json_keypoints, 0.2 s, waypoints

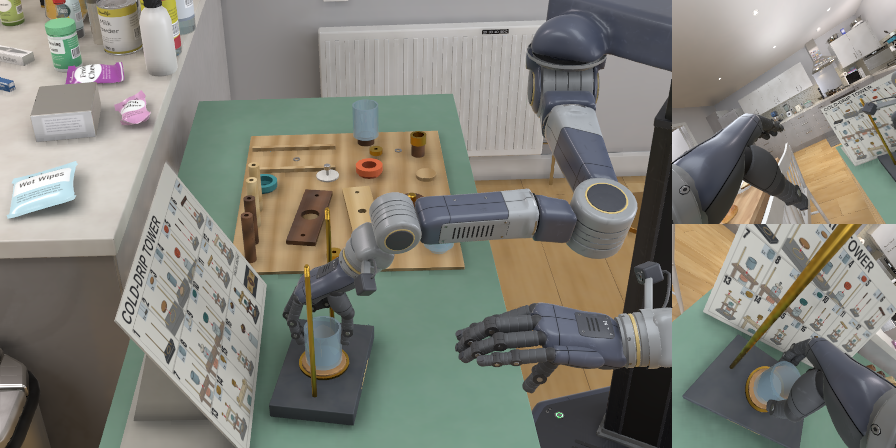R 562 -408 85, 0 0 -100, 34 -94 0, 52, tips 15 11 125, 24 78 126, 6 78 126, -11 43 56, -22 42 51. L 712 -66 289, 26 -68 -69, -43 56 -71, 96, tips 15 12 123, 21 -106 124, 4 -106 125, -13 -107 122, -28 -104 102. Base. Camera 1501 203 1013, -72 -44 -54, -50 86 -3
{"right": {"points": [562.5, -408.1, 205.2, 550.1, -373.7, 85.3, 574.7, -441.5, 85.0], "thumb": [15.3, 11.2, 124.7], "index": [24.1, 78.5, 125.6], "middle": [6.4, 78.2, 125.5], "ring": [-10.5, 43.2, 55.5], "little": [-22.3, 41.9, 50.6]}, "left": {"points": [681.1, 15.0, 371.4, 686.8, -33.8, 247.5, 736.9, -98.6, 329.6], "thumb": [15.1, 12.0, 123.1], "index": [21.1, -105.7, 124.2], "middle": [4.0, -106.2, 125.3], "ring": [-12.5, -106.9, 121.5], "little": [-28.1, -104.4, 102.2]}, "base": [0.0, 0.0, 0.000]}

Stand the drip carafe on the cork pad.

{"right": {"points": [562.6, -408.6, 201.8, 548.7, -370.1, 81.9, 576.3, -446.3, 81.6], "thumb": [15.2, 5.9, 124.7], "index": [24.3, 83.3, 125.7], "middle": [6.4, 83.1, 125.8], "ring": [-10.3, 42.9, 55.8], "little": [-21.5, 41.1, 51.4]}, "left": {"points": [681.1, 14.7, 371.4, 686.7, -34.0, 247.5, 736.9, -98.9, 329.5]}, "base": [0.1, 0.1, 0.000]}
